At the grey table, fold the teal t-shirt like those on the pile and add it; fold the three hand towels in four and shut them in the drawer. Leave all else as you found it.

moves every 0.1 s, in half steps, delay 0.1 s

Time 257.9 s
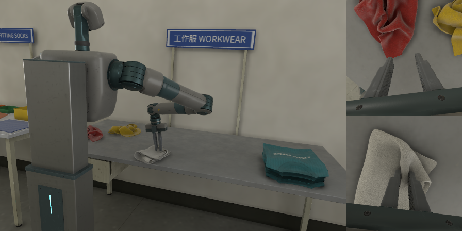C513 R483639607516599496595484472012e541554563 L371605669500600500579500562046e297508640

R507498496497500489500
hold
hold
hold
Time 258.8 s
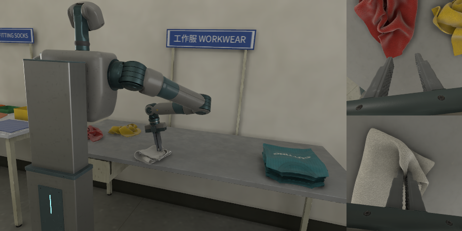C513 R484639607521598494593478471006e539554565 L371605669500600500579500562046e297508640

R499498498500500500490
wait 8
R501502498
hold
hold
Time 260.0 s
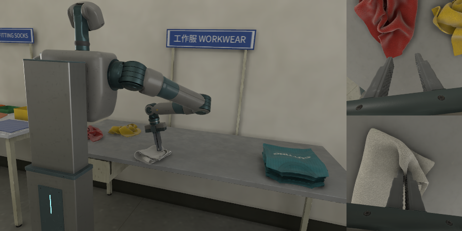C513 R484639607521598494593478471005e539554565 L371605669500600500579500562046e297508640

hold
R502496499501496502500
R502492499501492504500
R502486499502488508500e512482492
R502482499501486510500
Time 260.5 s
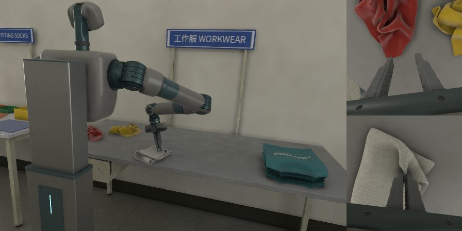C513 R484638607520598495594480474005e541553564 L371605669500600500579500562046e297508640

R504480499502484512500
R504478499502482512500
R504478501502480514500
R504476501503478516500
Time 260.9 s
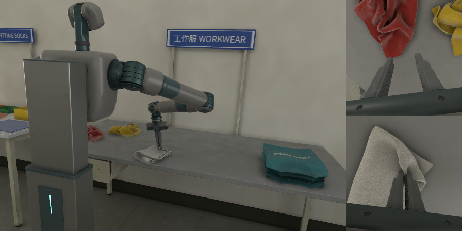C513 R485635607514599497598486483005e544549561 L371605669500600500579500562046e297508640

R504476501501476518500
R507478502501474518500
R507482502501472518500
R509486502499470519500
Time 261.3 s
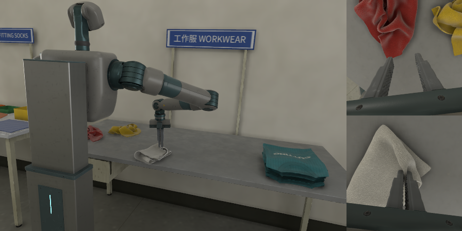C513 R486632607505600499600495495005e548546557 L371605669500600500579500562046e297508640

R508488500496470520500
R511488501494468521500
R511488503494468521500
R511488503493468519500
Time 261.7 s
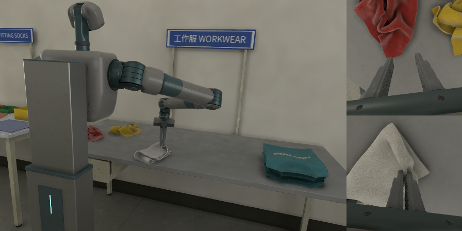C513 R488630608493600496599508515005e551543551 L371605669500600500579500562046e297508640

R513490502493466519500
R514490504493466519500
R514492504493466519500
R514492504493466519500
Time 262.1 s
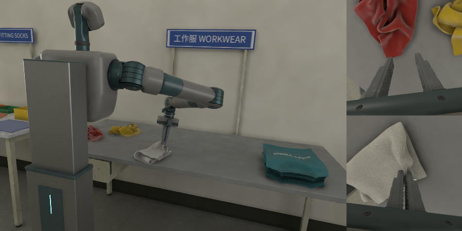C513 R490628609483598489592520533005e552542550 L371605669500600500579500562046e297508640

R512494505491468519500
R511494503491468519500
R511498501491470517500
R511500501489470518500
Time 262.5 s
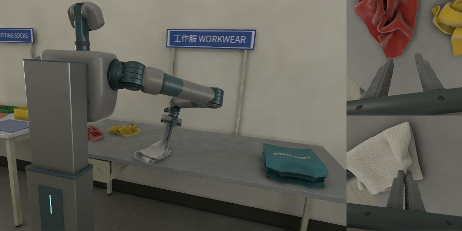C513 R492628610475595480582532548005e551543552 L371605669500600500579500562046e297508640

R511504501488472516500
R509506502488474516500
R509508502488476516500e479508535
R508508500490476516500
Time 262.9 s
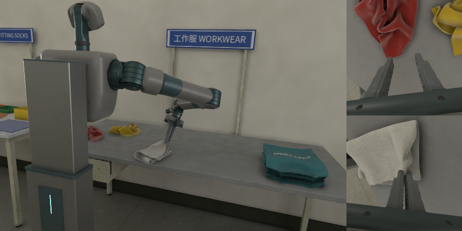C513 R494628610470591471571541557005e549544555 L371605669500600500579500562046e297508640

R509508502490478516500
R508510500491480513500
R506510500493482511500
R506508498493484511500
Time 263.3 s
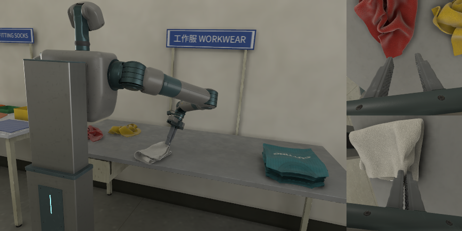C513 R496630611466585460558552563005e545546561 L371605669500600500579500562046e297508640

R504506499494486508500
R504506499496488507500
R502504499497492505500
hold
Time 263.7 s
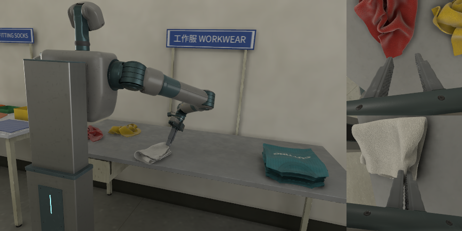C513 R497632611466582455550557565005e543548564 L371605669500600500579500562046e297508640

R499498498
hold
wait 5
R499504496497500503500
R498510494495500504500
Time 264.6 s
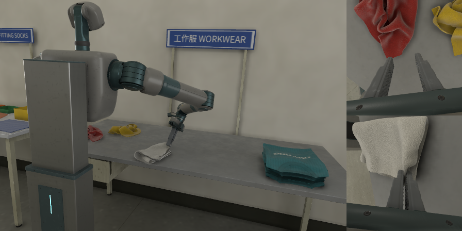C513 R497632611465582454549557566005e542548564 L371605669500600500579500562046e297508640

R498516492493500504500
R498516494493500504511
R498512494
hold
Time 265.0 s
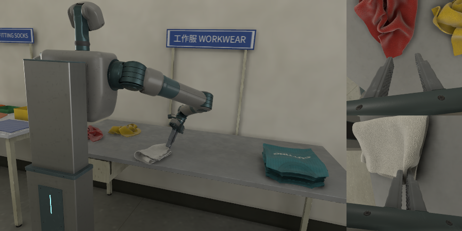C513 R497635610463579451548561563016e541551566 L371605669500600500579500562046e297508640

hold
R499498498500500500514
hold
hold
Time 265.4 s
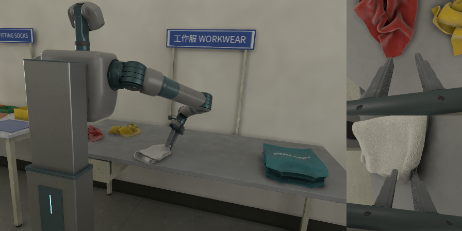C513 R497635610463579451547562563030e540551566 L371605669500600500579500562046e297508640

R504496505503502497500
R508492512507506494504
R514486519510510491500
R517482522514512490500
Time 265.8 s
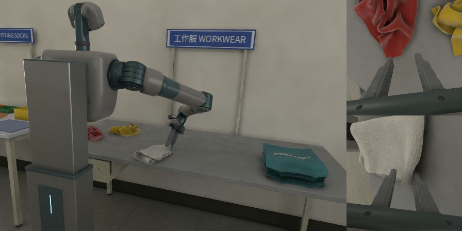C513 R498635612464580453550560563034e541550566 L371605669500600500579500562046e297508640

R520480519515514487500
R519478513514518485505
R516472504514522485500
R513468496512526486503
